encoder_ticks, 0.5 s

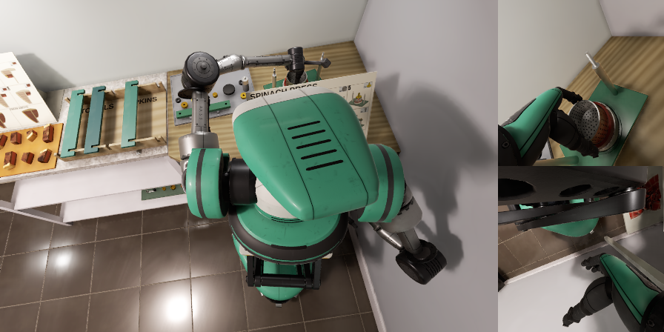R joints -41 34 -21 142 0 -110 1, 37 -255 725, -67 -58 -46, 40 23 -89, 96, tips 15 -12 123, 21 106 124, 4 106 125, -13 107 122, -28 104 102. L joints 118 9 -117 85 73 -57 79, 582 -57 944, 1 1 -100, -99 10 -1, 95, tips 15 9 124, 24 -101 126, 6 -102 126, -10 -42 57, -22 -40 52. Torso joints 234. Base. Camera -177 43 1778, 39 9 -91, 4 -100 -8
1580,2440,1814,3659,2053,793,2054,96,15,-12,123,21,106,124,4,106,125,-13,107,122,-28,104,102,3387,2155,721,3013,2883,1397,2943,95,15,9,124,24,-101,126,6,-102,126,-10,-42,57,-22,-40,52,234,0,0,2048

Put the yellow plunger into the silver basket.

1579,2440,1813,3659,2052,792,2055,96,15,-12,123,21,106,124,4,106,125,-13,107,122,-28,104,102,3437,2186,738,3037,2931,1376,2907,80,15,-3,125,24,-94,125,6,-93,125,-10,-41,66,-21,-39,59,234,0,0,2048
